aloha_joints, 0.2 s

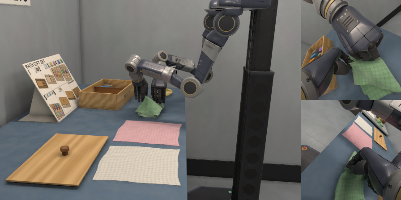R joints 35 15 -62 99 47 -87 -55, 343 0 58, -5 1 -100, 0 100 1, 0, tips 12 49 122, 21 45 124, 3 52 126, -13 48 121, -28 49 110. L joints -5 28 -13 75 43 -95 -72, 439 3 57, -5 0 -100, 11 99 0, 0, tips 10 -54 119, 22 -47 124, 4 -60 124, -13 -51 122, -27 -53 109. Torso joints 636. Base. Camera 262 1563 475, 9 -96 -26, -100 -10 2
[-0.086, 0.481, -0.230, 1.305, 0.753, -1.653, -1.252, 0.00, 0.010, -0.054, 0.119, 0.022, -0.047, 0.124, 0.004, -0.060, 0.124, -0.013, -0.051, 0.122, -0.027, -0.053, 0.109, 0.603, 0.258, -1.082, 1.722, 0.817, -1.520, -0.963, 0.00, 0.012, 0.049, 0.122, 0.021, 0.045, 0.124, 0.003, 0.052, 0.126, -0.013, 0.048, 0.121, -0.028, 0.049, 0.110, 0.636, 0.000, 0.000, 0.000]

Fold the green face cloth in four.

[-0.086, 0.491, -0.228, 1.314, 0.756, -1.668, -1.240, 0.00, 0.019, -0.073, 0.107, 0.019, -0.029, 0.115, 0.005, -0.055, 0.122, -0.013, -0.051, 0.122, -0.027, -0.053, 0.109, 0.594, 0.268, -1.078, 1.734, 0.825, -1.530, -0.946, 0.00, 0.015, 0.048, 0.122, 0.022, 0.048, 0.125, 0.003, 0.049, 0.125, -0.013, 0.051, 0.121, -0.028, 0.053, 0.110, 0.636, 0.000, 0.000, 0.000]
